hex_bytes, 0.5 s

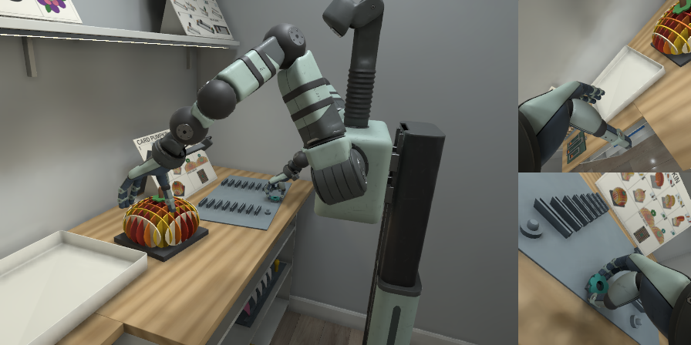R 94 581 1436, 0 100 -1, -95 0 31, 35, tips 13 15 105, 19 62 105, 5 63 105, -8 34 50. L -211 309 697, 0 100 0, 96 0 -27, 81, tips 13 10 103, 18 -89 104, 3 -89 105, -11 -90 102. Base. Camera 607, 1 31 95, 100 -4 0

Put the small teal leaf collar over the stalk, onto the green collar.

8017F8700800800800BF58008008008008008008008008008008077ED800800800800800800000800800800800800800800800800800800800800800800
